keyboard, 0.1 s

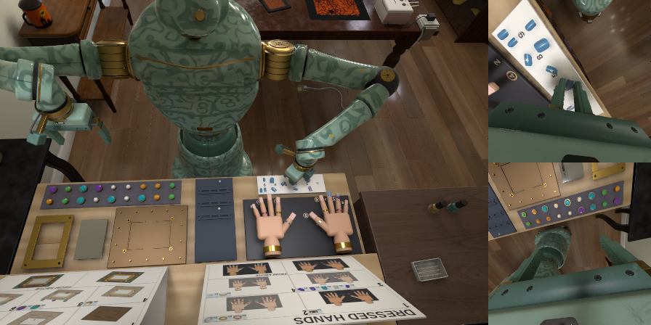R -389 637 397, 0 100 0, -100 0 -5, 110. L 224 878 407, 0 100 0, 69 0 72, 17. Base. Camera 1682, 5 88 47, 100 -5 0

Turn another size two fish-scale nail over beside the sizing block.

-
